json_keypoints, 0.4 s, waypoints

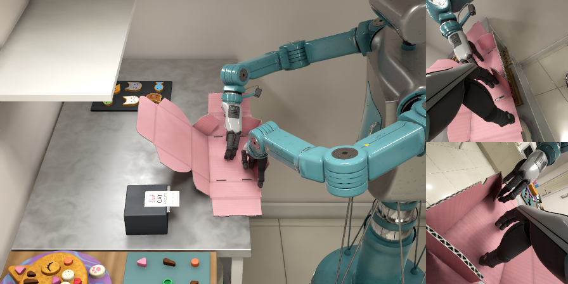R 552 -23 898, 18 2 -98, -6 100 1, 76, tips 15 2 125, 21 92 125, 4 93 126. L 479 126 915, -1 6 -100, -31 95 6, 76, tips 15 -1 124, 21 -91 125, 4 -92 125. Base. Camera 572 1429 2015, 2 -80 -60, -100 -2 0
{"right": {"points": [530.6, -24.8, 1015.7, 554.4, -70.5, 897.2, 549.0, 25.1, 897.9], "thumb": [15.2, 1.6, 124.9], "index": [21.3, 92.1, 125.1], "middle": [4.1, 92.7, 125.7]}, "left": {"points": [480.2, 119.5, 1034.4, 463.6, 171.7, 917.3, 493.6, 80.9, 911.8], "thumb": [15.2, -1.1, 124.3], "index": [20.8, -91.4, 125.4], "middle": [4.0, -92.4, 125.5]}, "base": [0.0, 0.0, 0.000]}

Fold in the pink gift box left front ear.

{"right": {"points": [530.7, -23.9, 1007.5, 553.6, -63.6, 889.5, 549.1, 16.7, 889.0], "thumb": [15.3, 6.7, 126.0], "index": [21.3, 87.2, 126.1], "middle": [4.1, 90.7, 125.7]}, "left": {"points": [485.2, 116.4, 1041.1, 468.6, 168.9, 924.0, 498.9, 77.1, 918.5], "thumb": [15.1, -1.0, 124.3], "index": [21.8, -93.5, 125.4], "middle": [4.0, -92.6, 125.5]}}
